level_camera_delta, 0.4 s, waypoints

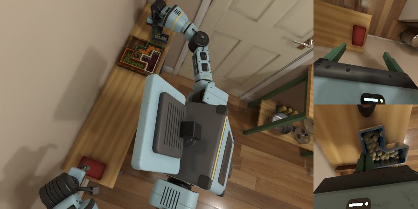R 101 1009 863, -1 100 -1, 97 1 -25, 4. L -206 789 -64, 0 100 0, -34 0 -94, 110. Base. Camera 1063, 11 94 32, 99 -12 0

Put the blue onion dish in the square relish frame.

R484443492500544499496 L500500499 B500500500
